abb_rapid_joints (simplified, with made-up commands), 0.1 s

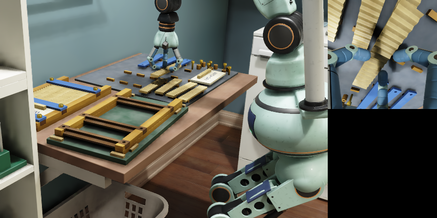R joints 22 18 118 7 33 -4, 366 -161 65, 1 -1 -100, 92 -40 1, 39, tips 0 -29 134, 23 14 133, -23 14 133. Torso joints 186. Base. Camera 149 1415 550, 12 -92 -38, -99 -15 4
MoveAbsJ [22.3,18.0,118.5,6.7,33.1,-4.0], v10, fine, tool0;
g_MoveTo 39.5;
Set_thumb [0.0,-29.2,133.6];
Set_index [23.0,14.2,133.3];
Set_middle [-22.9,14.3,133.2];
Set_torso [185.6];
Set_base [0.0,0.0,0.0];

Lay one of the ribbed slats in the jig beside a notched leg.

MoveAbsJ [13.8,17.5,118.4,4.5,32.8,5.1], v400, fine, tool0;
g_MoveTo 24.7;
Set_thumb [0.0,-24.1,131.6];
Set_index [21.4,10.7,132.1];
Set_middle [-21.2,10.8,132.0];
